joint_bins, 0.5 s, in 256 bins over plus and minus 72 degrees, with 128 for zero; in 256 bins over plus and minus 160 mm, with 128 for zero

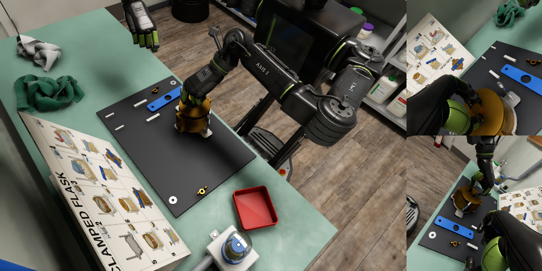R joints 101 62 -79 89 124 -87 -51, 458 -278 1074, 1 0 -100, 13 99 0, 29, tips 16 17 107, 16 78 108, 7 43 74, -10 40 66, -21 39 59. L joints 98 17 -85 110 63 -87 80, 448 -46 1012, 1 -2 -100, -97 24 -2, 15, tips 15 -30 124, 24 -61 126, 6 -60 125, -10 -43 56, -22 -42 51. Torso joints 377. Base. Camera 815 365 1618, -41 -40 -82, -76 64 7

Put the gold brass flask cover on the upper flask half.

128 128 128 128 128 128 128 76 128 128 128 128 128 128 128 128 128 128 128 128 128 128 128 127 128 127 129 126 129 129 0 128 128 128 128 128 128 128 128 128 128 128 128 128 128 128 128 128 128 128
